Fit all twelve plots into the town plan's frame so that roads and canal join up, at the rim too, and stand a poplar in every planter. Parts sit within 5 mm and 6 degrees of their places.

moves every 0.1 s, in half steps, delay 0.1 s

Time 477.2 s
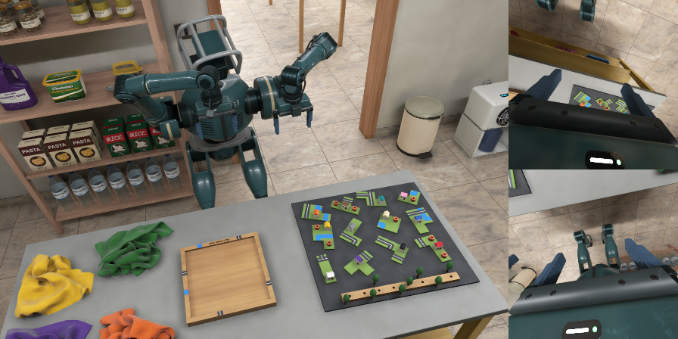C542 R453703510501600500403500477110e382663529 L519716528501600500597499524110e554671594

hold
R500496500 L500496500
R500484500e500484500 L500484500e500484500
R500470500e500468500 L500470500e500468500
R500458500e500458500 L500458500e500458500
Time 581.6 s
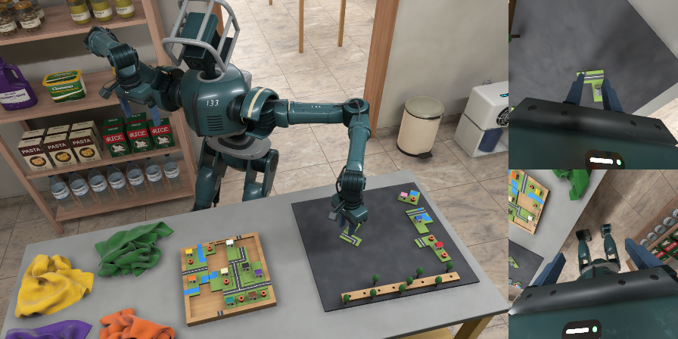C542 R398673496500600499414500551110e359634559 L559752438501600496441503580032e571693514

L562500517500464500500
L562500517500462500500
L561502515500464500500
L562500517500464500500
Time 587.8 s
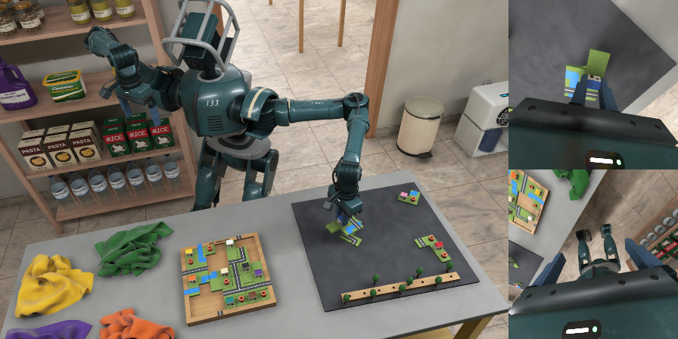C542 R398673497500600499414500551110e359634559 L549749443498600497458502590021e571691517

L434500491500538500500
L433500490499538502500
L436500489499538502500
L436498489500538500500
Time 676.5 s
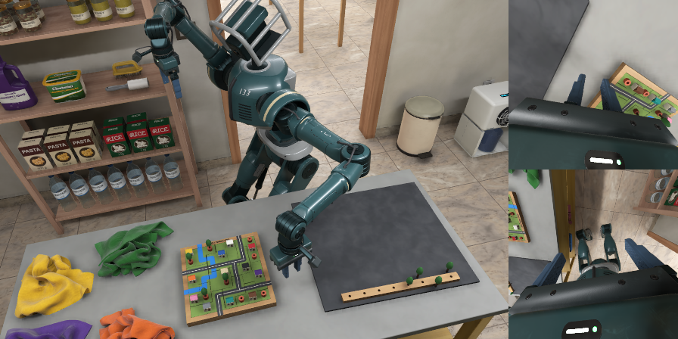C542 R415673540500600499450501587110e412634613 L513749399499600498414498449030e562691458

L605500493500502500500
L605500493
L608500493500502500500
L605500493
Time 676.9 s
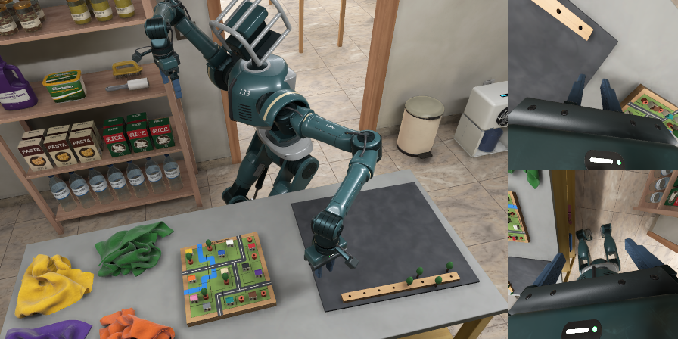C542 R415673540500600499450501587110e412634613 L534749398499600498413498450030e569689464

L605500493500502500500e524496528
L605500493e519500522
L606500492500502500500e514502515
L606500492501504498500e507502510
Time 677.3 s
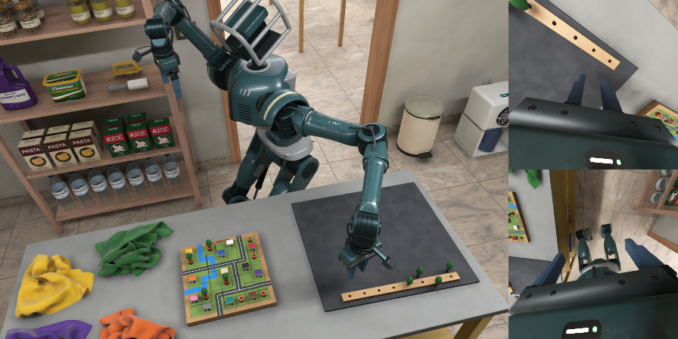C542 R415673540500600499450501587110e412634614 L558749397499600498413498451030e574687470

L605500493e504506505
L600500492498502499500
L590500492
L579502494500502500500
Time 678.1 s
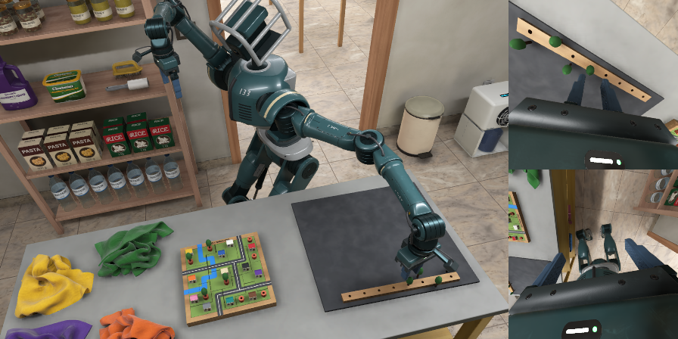C542 R415673540500600499450501587110e412634614 L594752394499600498411499454030e571692467

L506512499498500499500
hold
hold
hold
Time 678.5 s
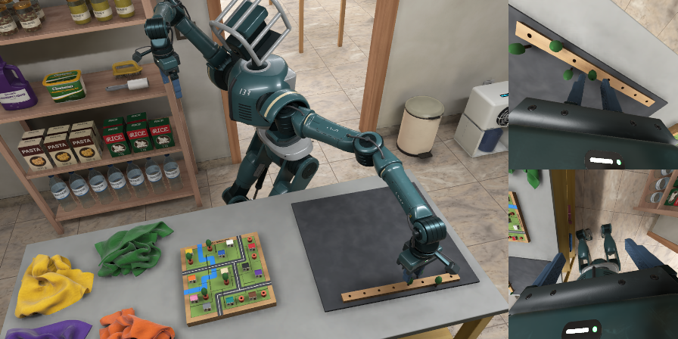C542 R415673540500600499450501587110e412634614 L595754394500600497411499454030e572692467

L502512501
L502526501
L500534500
L500536500
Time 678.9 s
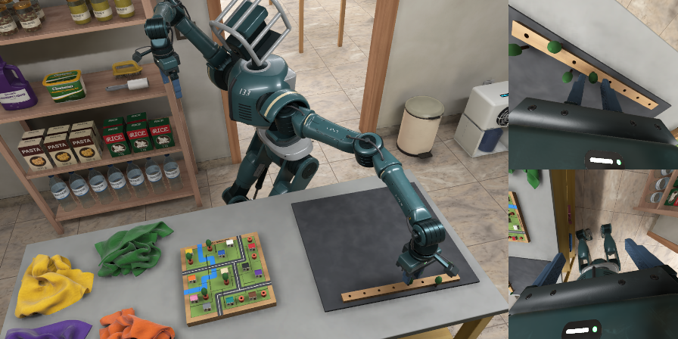C542 R415673540500600499450500587110e412634613 L595759394500600497411499454030e571694466

L500530500
L500520500
hold
L500502500
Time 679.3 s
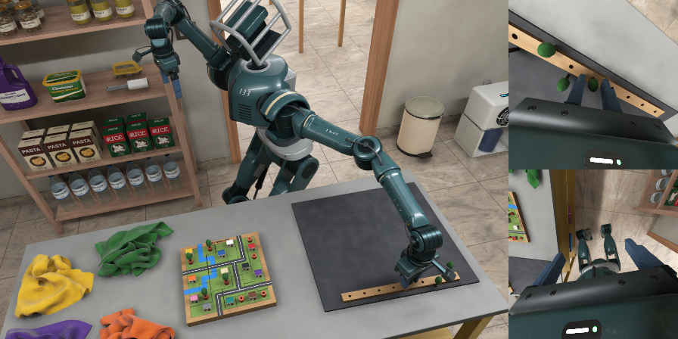C542 R415673540500600499450500587110e412634613 L595763394500600498411499454030e571696466

L500500500500500500470
hold
hold
hold
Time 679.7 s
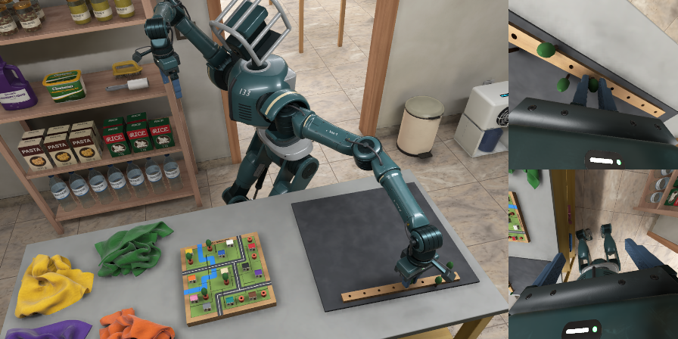C542 R415673540500600499450500587110e412634613 L595763394500600498411499454017e571696466

hold
hold
L500484500
L500466500
L497450500
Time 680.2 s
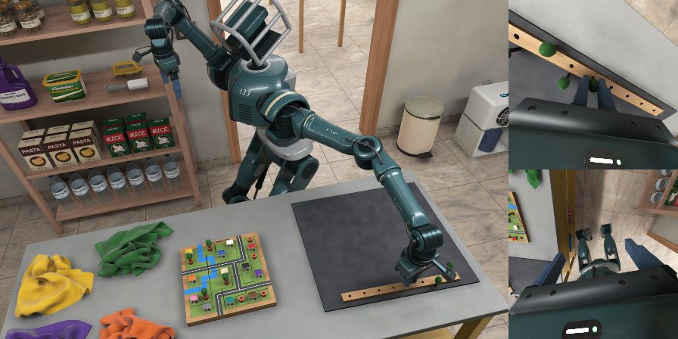C542 R415673540500600499450500587110e412634613 L595760394500600497411499454017e571694466

L487438500500498500500e509478512
L464434498500492500500e511476516
L437438498500486500500
L412458497501482498500
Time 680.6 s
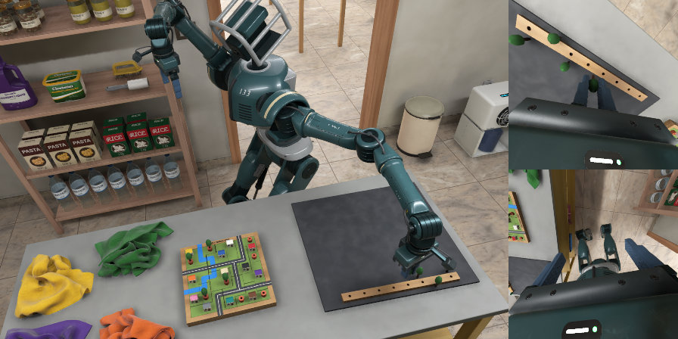C542 R415673540500600499450500587110e412634613 L589748394500600497413499450017e573690468

L398480496502478501500
L394494496502478501500
L392500494502478501500
L392500494500478500500e486508482
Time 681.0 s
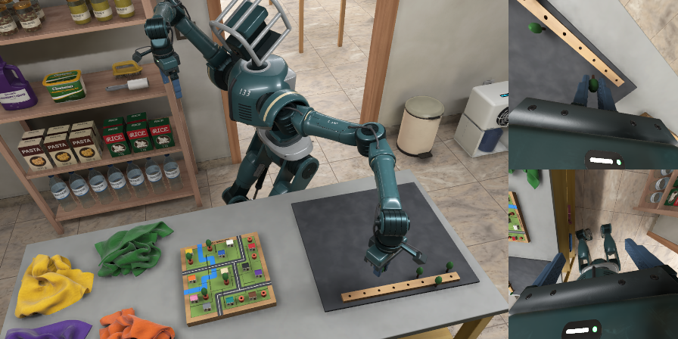C542 R415673540500600499450500587110e412634613 L564743393500600498423499436017e572685468

L392500494499478502500
L392500494499478502500
L392502494500478500500
L392500494500480500500
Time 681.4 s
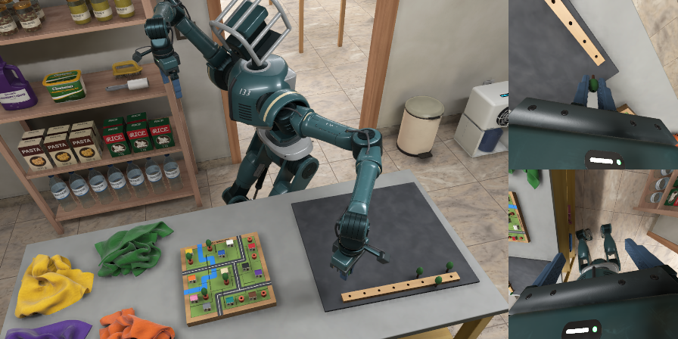C542 R415673540500600499450500587110e412634613 L543743392500600498434498425017e569687465

L390500493500478500500
L392500494500478500500
L392500494500478500500
L390500493500478500500
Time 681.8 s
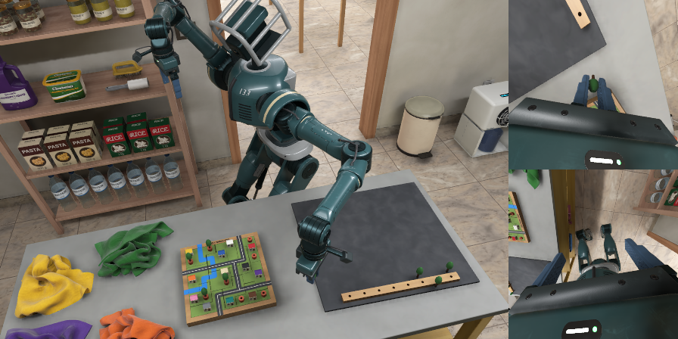C542 R415673540500600499450500587110e412634613 L519743390499600498447498416017e560691456

L390500493499480502500
L390498493499480502500
L392498494499478502500
L393498493500480500500
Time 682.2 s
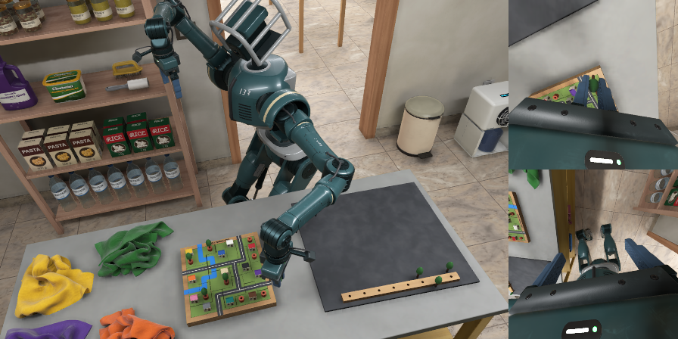C542 R415673540500600499450500587110e412634613 L495743389498600499461498408017e545699448

L399498492500482500500e412516477
L409500495497486500500
L425506497497492500500
L454524498500496500500
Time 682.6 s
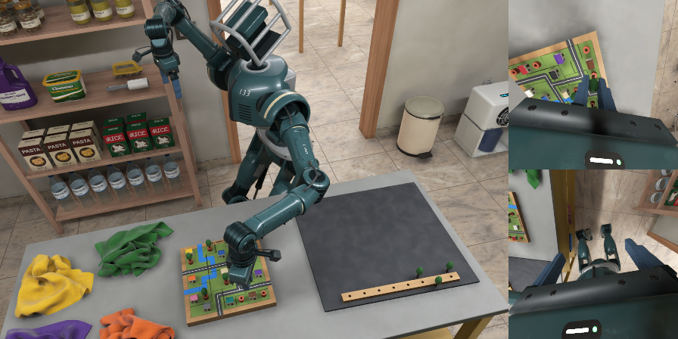C542 R415673540500600499450500587110e412634613 L474743388498600499473498404017e526703443

L478540499
L496542499
L500532500
L500516500
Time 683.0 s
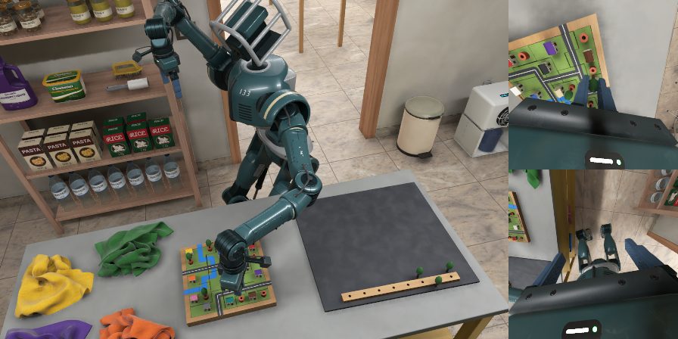C542 R415673540500600499450500587110e412634613 L469751388498600499474498403017e521706442

L500504500
hold
hold
L500508500
L500516500
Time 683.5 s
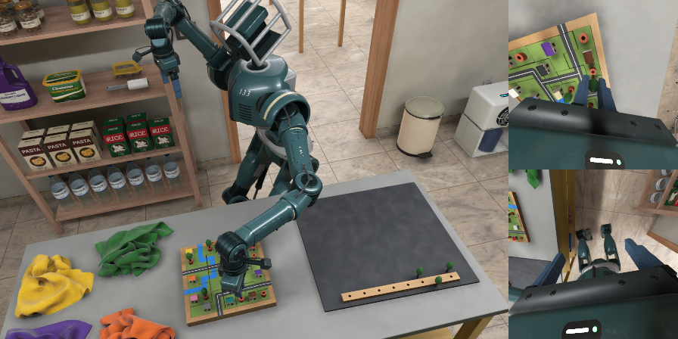C542 R415673540500600499450500587110e412634613 L469752388498600499474498403017e521707442

L500518500
L500514500
L500512500
L500512500
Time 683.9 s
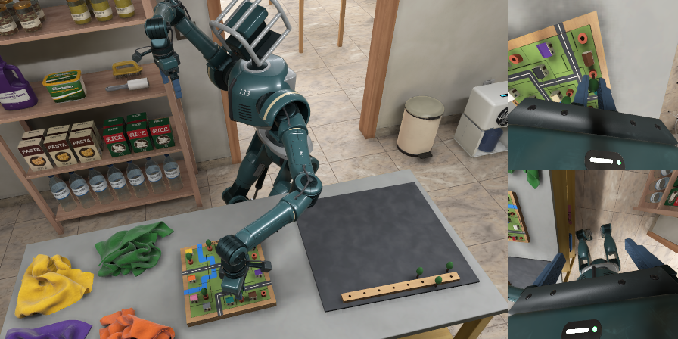C542 R415673540500600499450500587110e412634613 L469756388498600499474498403017e522708443

L500512500
L499512502
L499512502
L500510500
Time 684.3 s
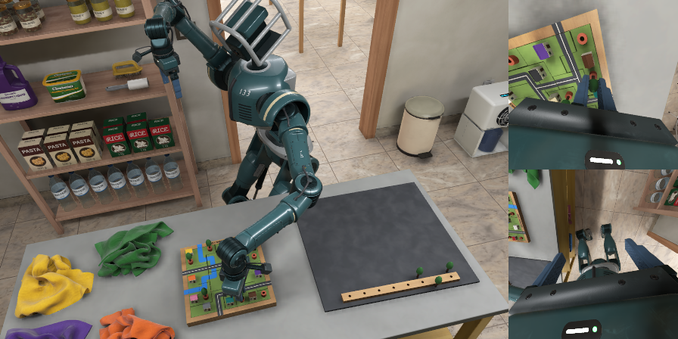C542 R415673540500600499450500587110e412634613 L469759388498600499474498403017e522708443

L500506500
hold
L500502500
hold
L500502500500500500510
hold
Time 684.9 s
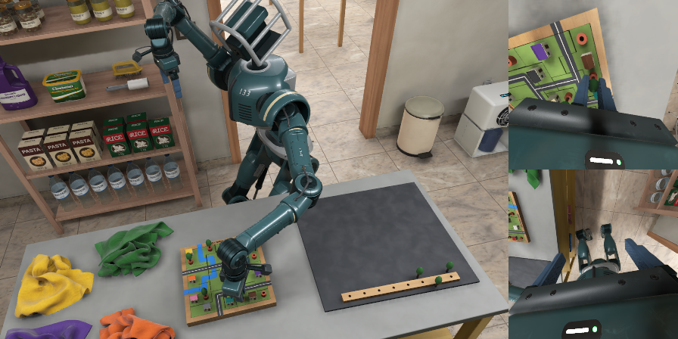C542 R415673540500600499450501587110e412634613 L469759388498600499474498403017e522709443

hold
hold
L500498500
L500486500
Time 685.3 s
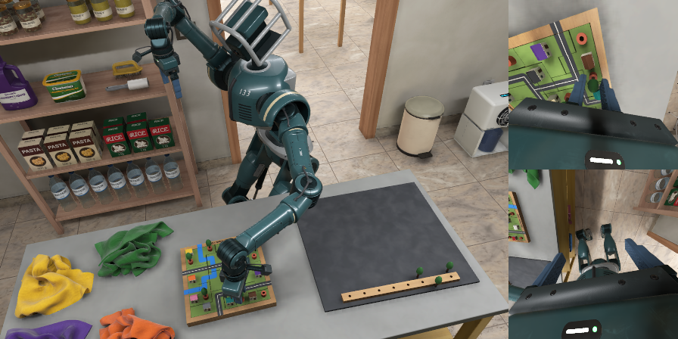C542 R415673540500600499450500587110e412634613 L469760388498600499474498404027e522709443

L500474500
L500462500
L501456498
L501460498
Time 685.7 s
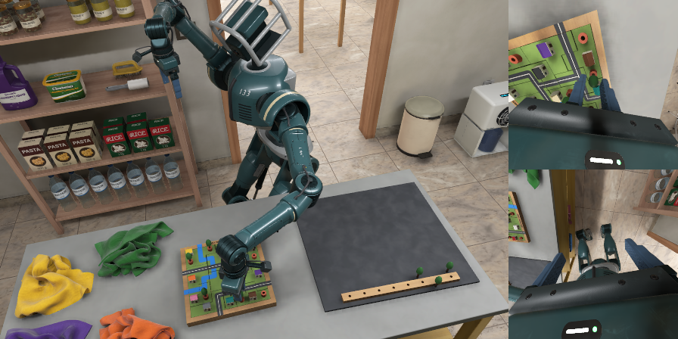C542 R415673540500600499450500587110e412634613 L469755388498600499474498404027e522707443

L500468500
L500482500
hold
hold
